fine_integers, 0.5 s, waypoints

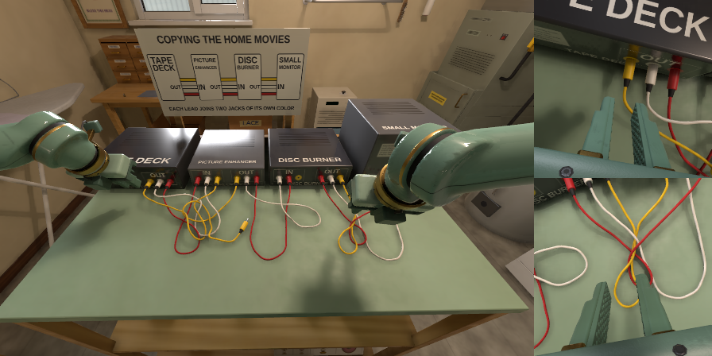R 450 -202 130, 45 -7 -89, -14 -99 1, 26. L 570 357 91, 46 0 -89, 0 -100 0, 19. Base. Head 0 41. Camera 178 0 454, 75 0 -66, 0 -100 0
45026,-20210,12976,30064,-2044,7168,2633,56960,35696,9110,30517,-56,7376,1863,0,0,0,-4,7218

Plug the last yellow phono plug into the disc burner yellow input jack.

46508,-7581,9861,29813,-3526,7116,2633,46666,36308,14952,30589,-63,7058,2163,11,0,-2,-11,7215
